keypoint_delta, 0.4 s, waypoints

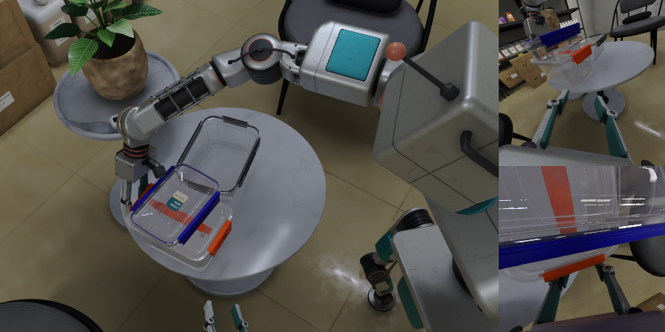R -310 1121 685, -16 94 -30, -44 -34 -83, 54. L -64 1142 400, -24 34 91, 88 47 5, 60. Camera 1214, 0 81 59, 100 0 0

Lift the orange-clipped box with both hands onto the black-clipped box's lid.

R544500426503501500541501486 L501501520499501500499500500
